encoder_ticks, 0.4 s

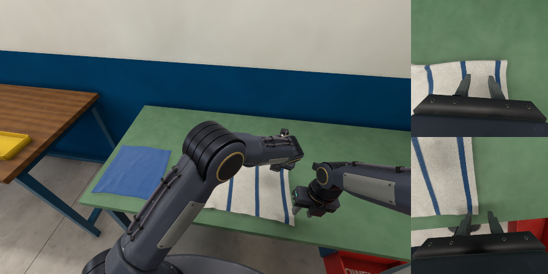R joints -3 14 -11 124 -25 42 13, 351 -267 891, 0 1 -100, -2 -100 -1, 37. L joints -49 65 -8 70 -34 43 53, 539 -184 893, 44 -6 -90, -20 -98 -4, 40. Torso joints 485. Base. Camera 53 12 1501, 69 12 -71, 17 -99 0
2009,2210,1918,3456,1759,2531,2191,37,1492,2787,1953,2841,1665,2533,2655,40,485,0,0,2048

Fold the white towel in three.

1996,2226,1910,3480,1748,2496,2244,37,1448,2992,1925,2508,1691,2654,2740,40,485,0,0,2048
